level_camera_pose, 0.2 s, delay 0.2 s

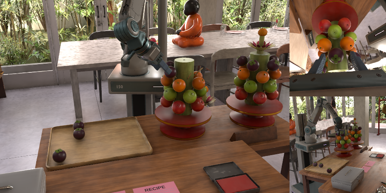R 62 296 1046, 57 73 37, -54 0 84, 64. Base. Camera 590, -1 37 93, 100 2 0
R515574511557573537446500584064 B500500500

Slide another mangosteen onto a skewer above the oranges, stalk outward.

R494582510539588526440503580064
